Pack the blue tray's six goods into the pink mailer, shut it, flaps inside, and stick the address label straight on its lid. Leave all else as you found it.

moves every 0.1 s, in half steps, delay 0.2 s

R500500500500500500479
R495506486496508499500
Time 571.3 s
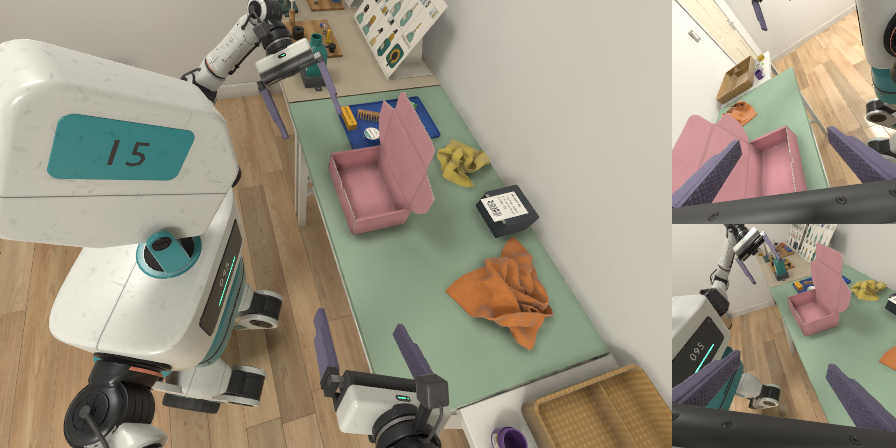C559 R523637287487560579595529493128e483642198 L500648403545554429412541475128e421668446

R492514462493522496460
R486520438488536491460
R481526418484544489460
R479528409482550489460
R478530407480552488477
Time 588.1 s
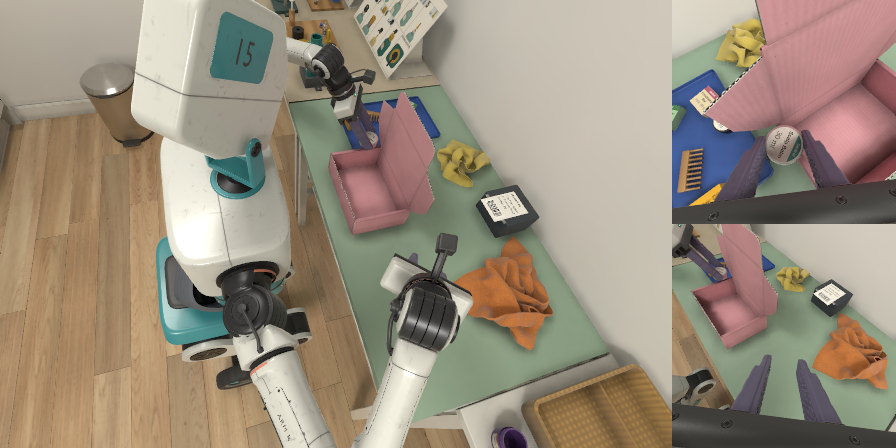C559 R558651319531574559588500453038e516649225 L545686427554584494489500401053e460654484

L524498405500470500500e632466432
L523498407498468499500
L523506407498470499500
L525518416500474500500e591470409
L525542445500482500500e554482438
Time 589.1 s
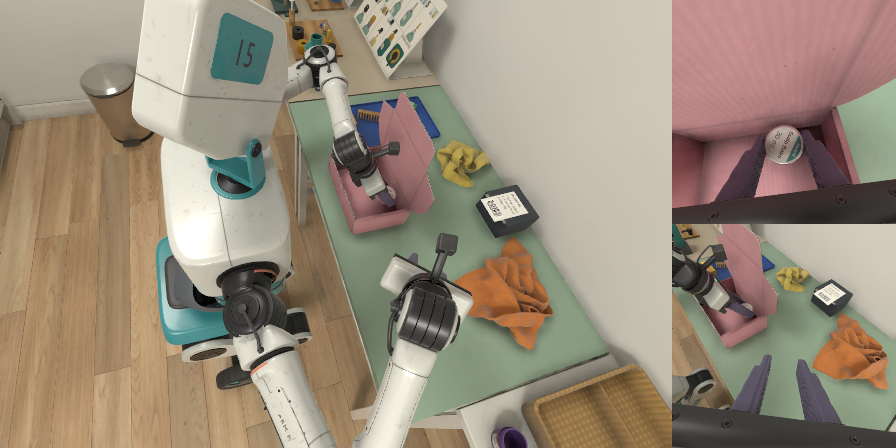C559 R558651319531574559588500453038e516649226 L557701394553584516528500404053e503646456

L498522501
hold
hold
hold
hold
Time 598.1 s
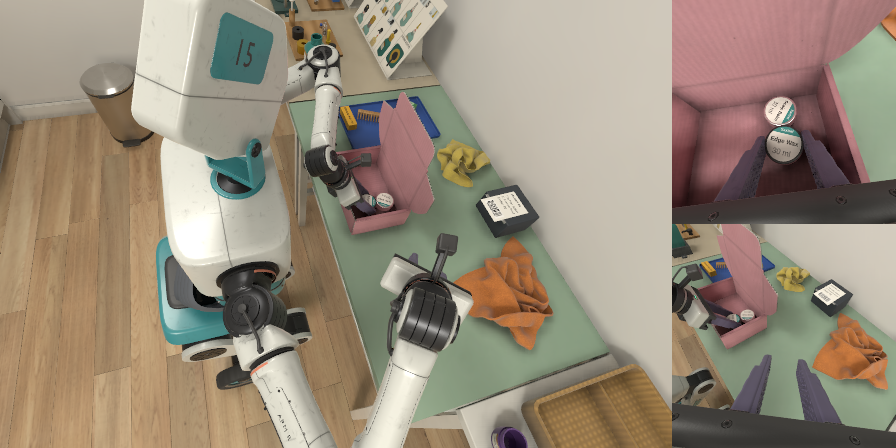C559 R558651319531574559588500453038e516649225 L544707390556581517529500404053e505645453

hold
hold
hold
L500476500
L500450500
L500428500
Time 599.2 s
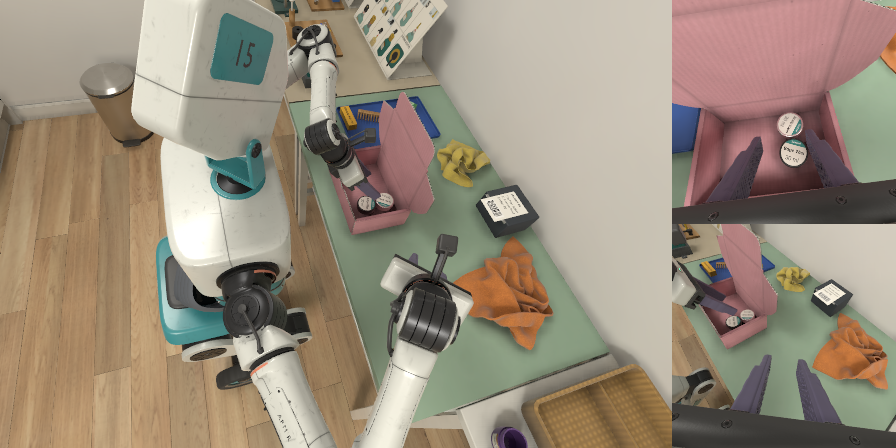C559 R558651319531574559588500453038e516649225 L542686395555581518531500405064e500633456

L480500604501484498500e424522566
L480502604502484499500e419524563
L481502607502484501500
L481502607502484501500
L480502604502484499500
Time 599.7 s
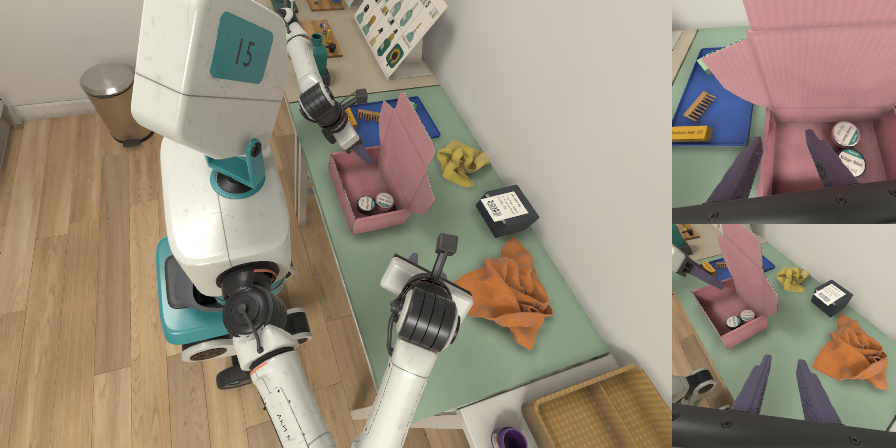C559 R558651319531574559589500453038e516649225 L537684426553581526545500411064e473637477

L480502604502482499500
L480502604502482501500
L482500605502484501500
L490500605502484499500
L503502604502482499500
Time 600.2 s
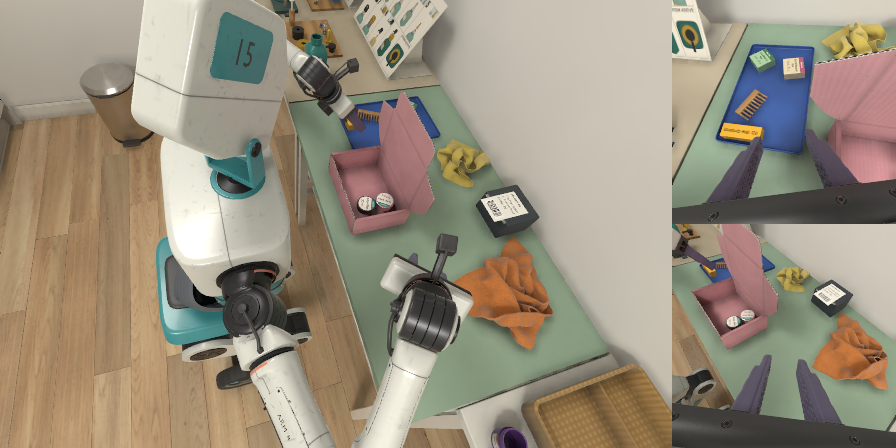C559 R558651319531574559589500453038e516649225 L532684452549580534558500418064e453645485

L523502598502480499500
L546500591501480498500
L567498574501482498500
L583500560502482499500e570488494
L593500548502482499500e584482488
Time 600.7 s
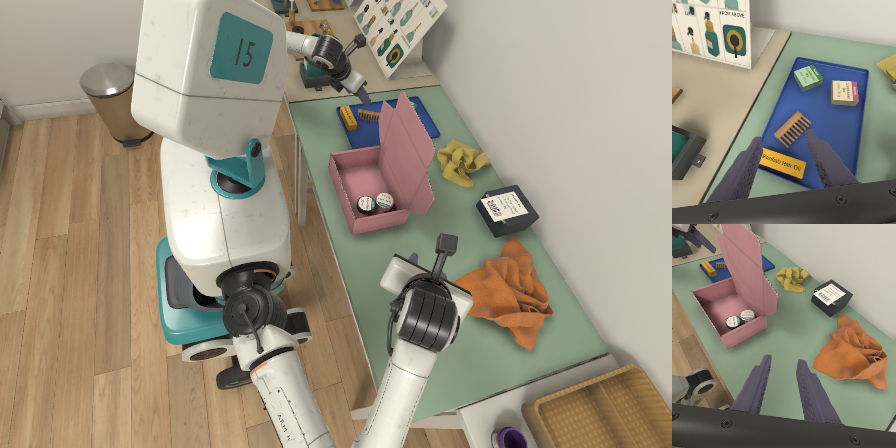C559 R558651319531574559588500453038e516649225 L538685480543580543571500430064e444650486

L597498539503484497507e590484481
L598500520503484497500
L598508500503484497512
L594522482503486497500
L582536474501488498500
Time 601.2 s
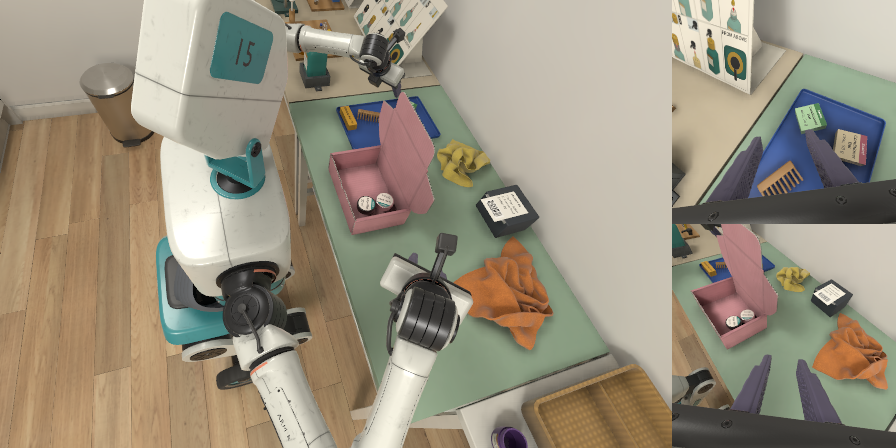C559 R558651319532574559588500453038e516649225 L563685491535579550582500442073e467646482

L556542486501492498500
L531538502
L514522504
L504508499
hold
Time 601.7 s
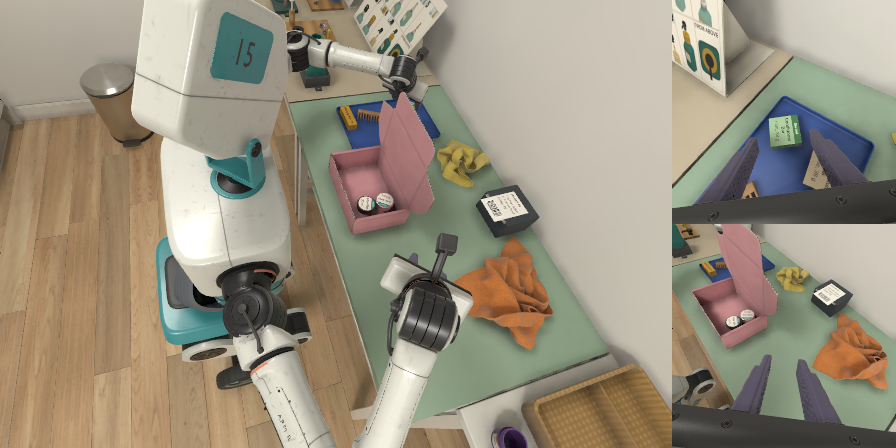C559 R558651319531574559588500453038e516649225 L578695489531579553586500449076e485649473

hold
L508516510
L513532522
L515540527
L515540527
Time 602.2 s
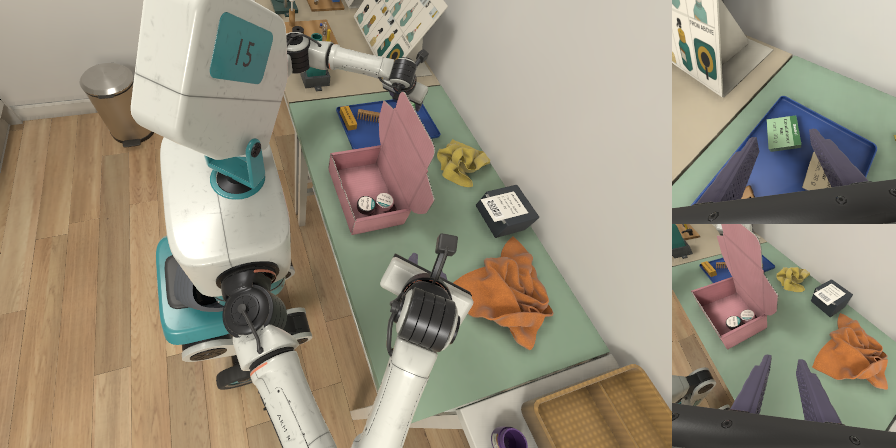C559 R558651319531574559588500453038e516649225 L580697490532578553586500449076e485650473

L514536525
L511528520
L508514510
hold
hold
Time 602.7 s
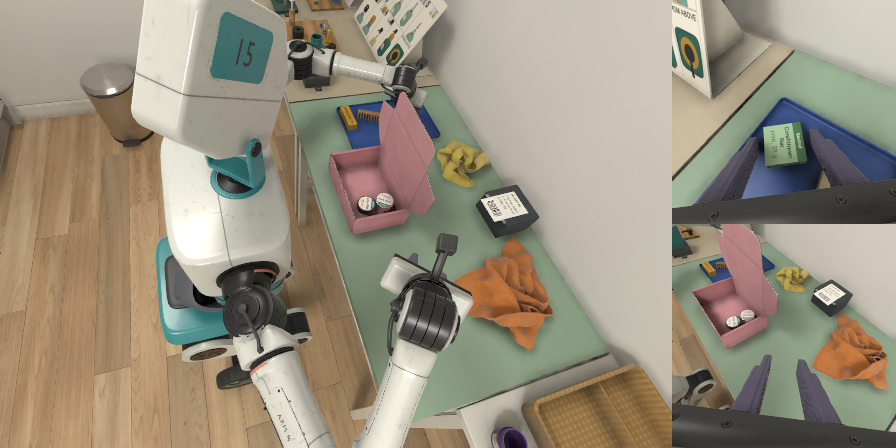C559 R558651319531574559588500453038e516649225 L583707497532579553586500449076e487654472

L500500500500500500473
hold
hold
hold
hold
hold
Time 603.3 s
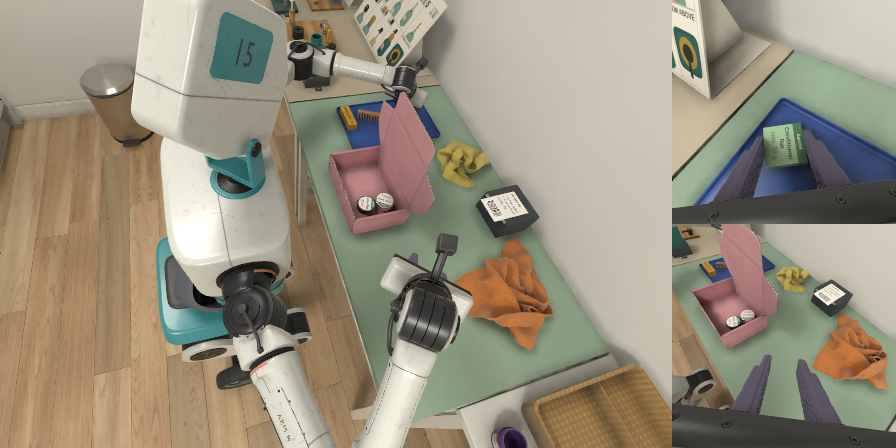C559 R558651319531574559588500453038e516649225 L584707497532578553586500449055e488654472

L500498500500500500492
L498484499
L497464495
L492448485
L484438475e493466502
L478438465
L479442463
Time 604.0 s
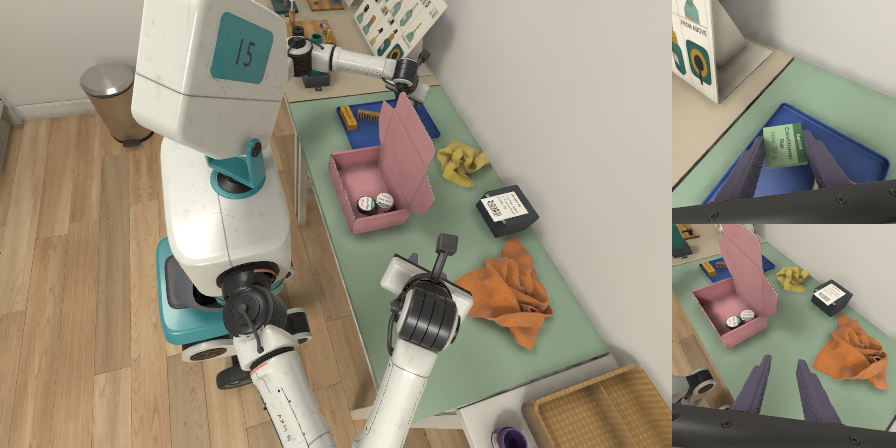C559 R558651319531574559588500453038e516649225 L582698495532578553586500449055e487652472

L483456472
L488472482
L494486490
hold
hold
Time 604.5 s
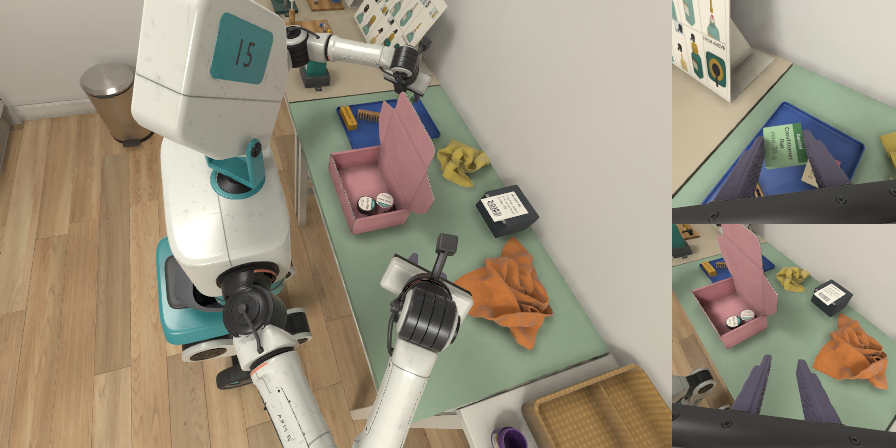C559 R558651319531574559588500453038e516649225 L577686487532578553586500449055e485645473

hold
L477502508500504500500
L450502515500510500500
L425502515501514498500
L409504506500518500500
L403502492499520502500
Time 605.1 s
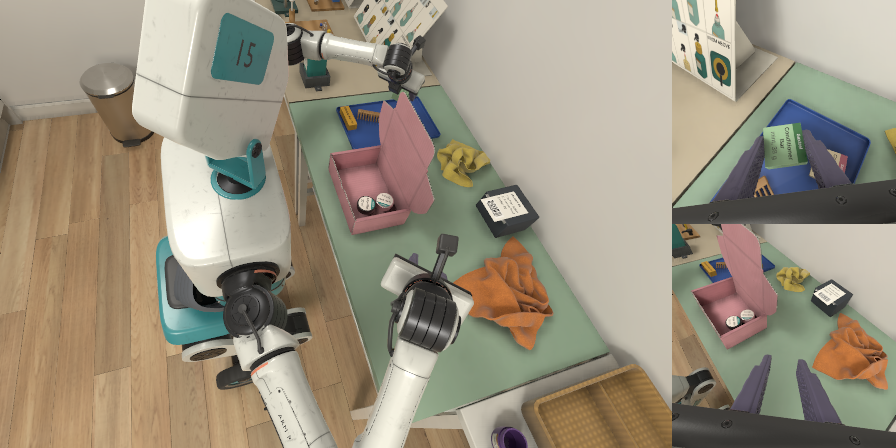C559 R558651319531574559589500453038e516649225 L570686489535578552583499445055e473646479

L403500476499518502500
L405500462499518502500
L410500451499520502500
L424500436499520502500
L441500420499522502500
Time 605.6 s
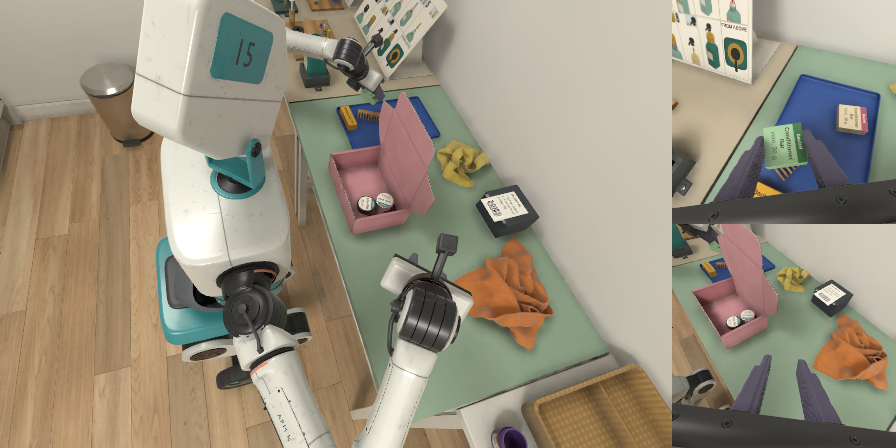C559 R558651319531574559589500453038e516649225 L546687484544577546573499432055e450650486

L468500404499524504500e492488500
L491498396498522501500
L514498394498520501500
L526500395499520502500
L532498397499520502500
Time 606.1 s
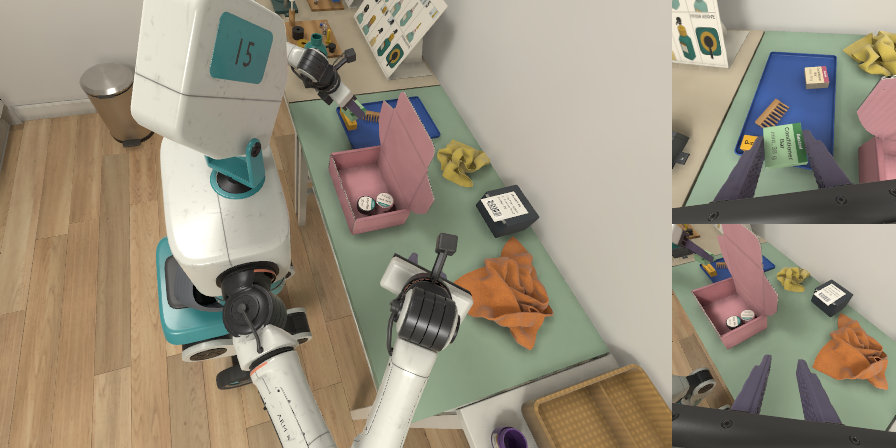C559 R558651319531574559589500453038e516649225 L533686461552578536557500418055e442649486

L532498397500520500500
L532498397498518499500e588472472
L532498397498518499500
L534504399500520500500
L533516409500518500500
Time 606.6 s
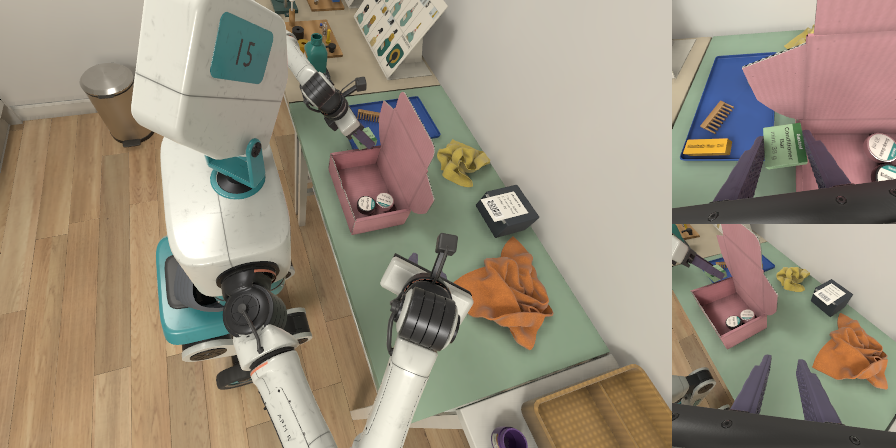C559 R558651319531574559588500453038e516649225 L541686432557578526541500409055e468643481

L530542442498512499500
L528566474499506498500
L520570495e513534497
L512562501e503526503
L506550502
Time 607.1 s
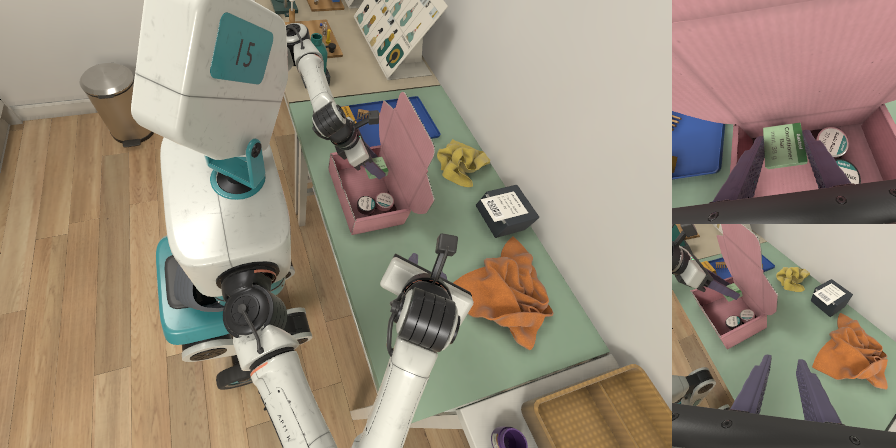C559 R558651319531574559588500453038e516649225 L550697413560578518529500404055e487646472

L501540502500500500510
L500520500
L500506500
hold
hold
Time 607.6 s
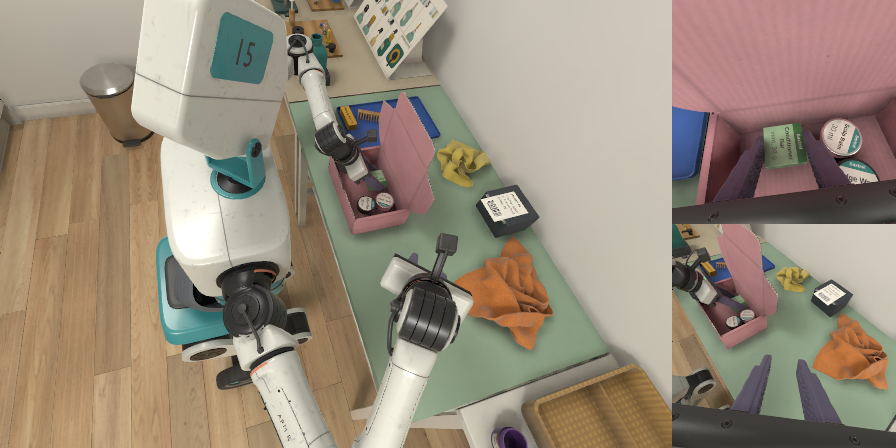C559 R558651319531574559588500453038e516649225 L552707413560578518529500404055e487650472

hold
L498476499
L496450499
L490430497
L481418501
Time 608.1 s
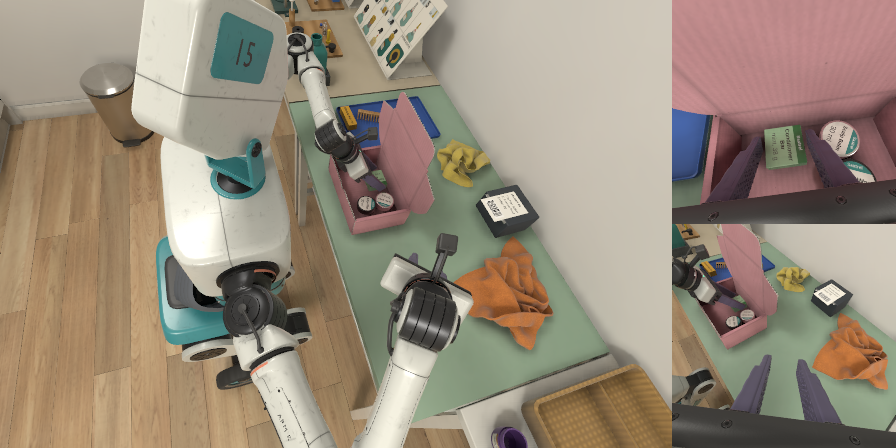C559 R558651319531574559588500453038e516649225 L551704413560578518529500404065e487649472

L470420519499500502500e463456513
L462434541499498504500
L459464568498496506500
L458492586498494508500
L462504595496494507500
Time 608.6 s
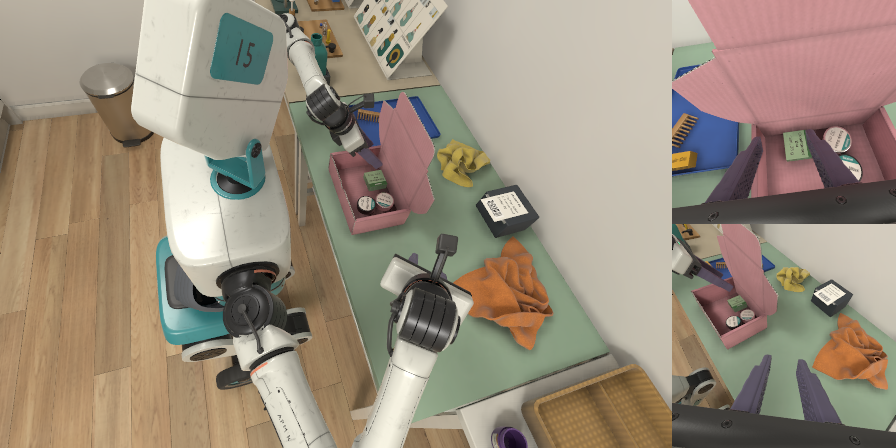C559 R558651319531574559588500453038e516649225 L544684419559579518530500405065e479639475

L467504597496494507500
L477504599498494508500
L489504601498494508500
L506504601498492508500
L519504598498492508500e473504501
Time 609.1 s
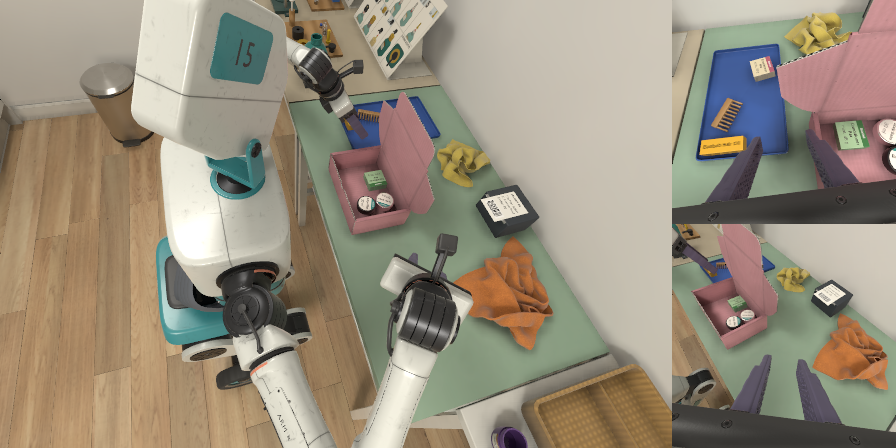C559 R558651319531574559589500453038e516649225 L535684446552583518535498406065e451647485

L532502596500494508500
L543500593500494506500
L557502582498494506500
L569500566498492508500
L584498533498492508500
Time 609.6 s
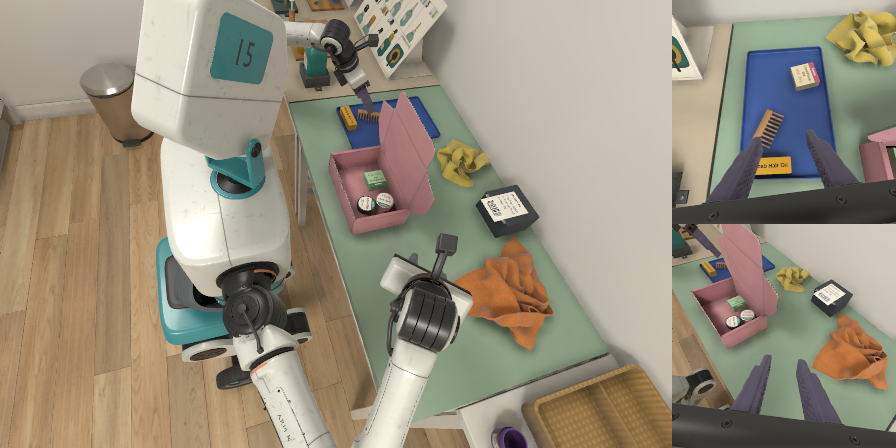C559 R558651319531574559588500453038e516649225 L543685473544588518540499408065e445649486

L594498499498492508500
L593498471500492506500
L590500452500494506500
L586514449499494504500e593486455
L577530459499496502500e578494457
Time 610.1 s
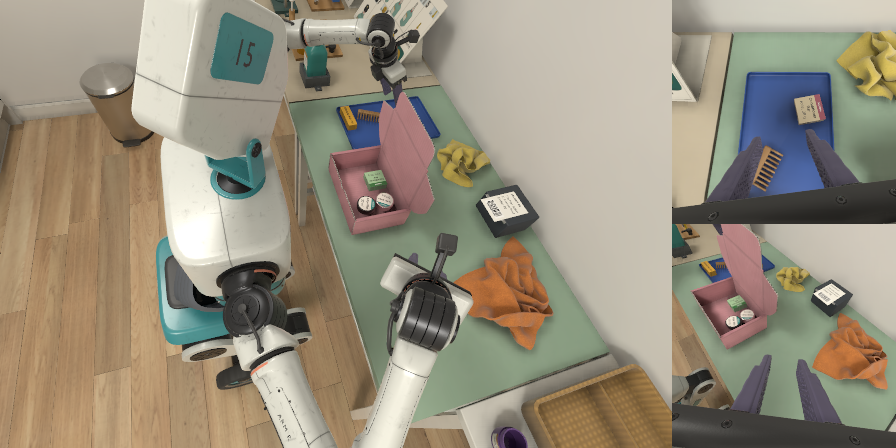C559 R558651319531574559588500453038e516649225 L566685476536592518546500411065e469646481

L554538477500498500500
L529538491
L511524499
L504506499500500500500
hold
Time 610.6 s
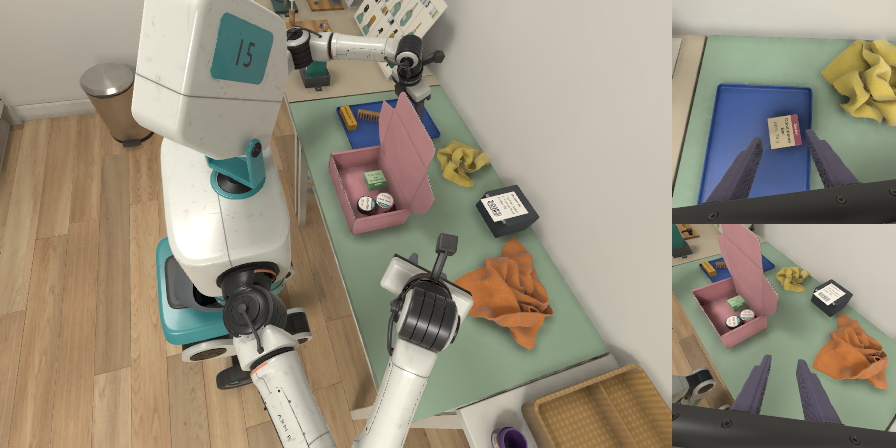C559 R558651319531574559588500453038e516649225 L581694469533593518549500413065e486646472

hold
L506520502501500498500
L513540506501498498500
L514548510
L516546509501500498500
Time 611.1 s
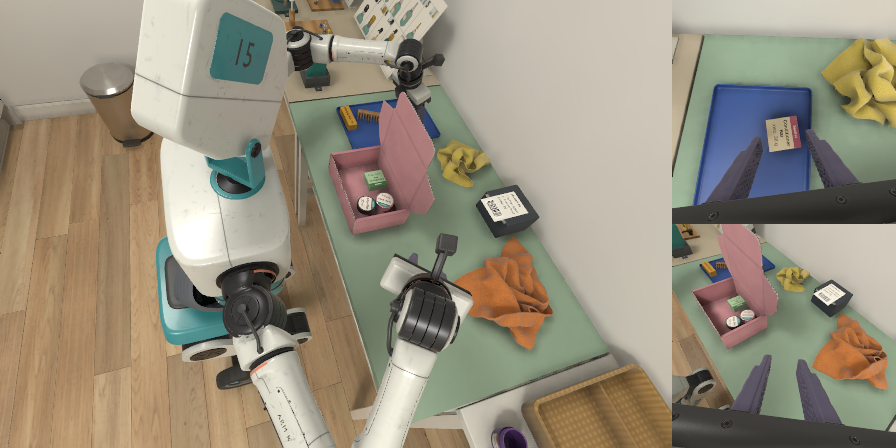C559 R558651319531574559588500453038e516649225 L582698470533593519549500413065e487648472

L514542508
L512534508
L507518504
hold
L500500500
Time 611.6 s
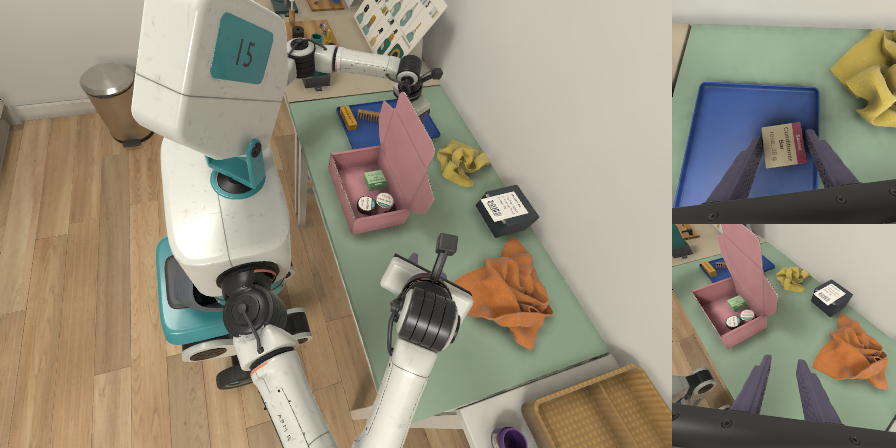C559 R558651319531574559588500453038e516649225 L586708472533592519549500413065e489652471

L500500500500500500485
hold
hold
hold
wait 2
L500498500500500500491
